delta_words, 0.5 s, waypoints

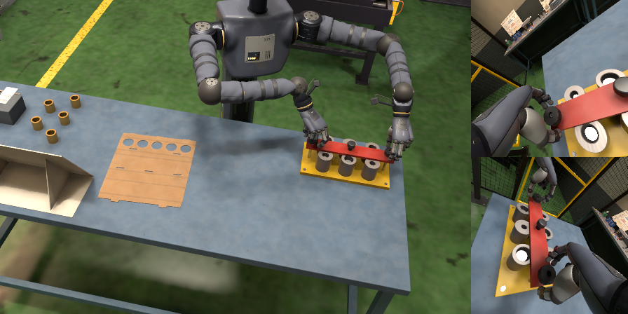R 362 1252 1314, -1 100 0, 73 1 -69, 51, tips 15 13 124, 24 79 126, 6 80 125, -10 41 62, -22 40 56. L 646 1251 1260, 0 100 0, -1 0 100, 51, tips 15 -14 125, 24 -80 126, 6 -79 125, -10 -41 62, -22 -40 57. Base. Camera 1371, 4 72 69, 100 -5 0

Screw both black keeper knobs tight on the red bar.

R right 1 down 1 near 1 ccw 47 close 1t500500500i500500500m500500500r500500503l500499503 L near 1 ccw 48 close 1t500500500i500500500m500500500r501500505l501501503 B500500500
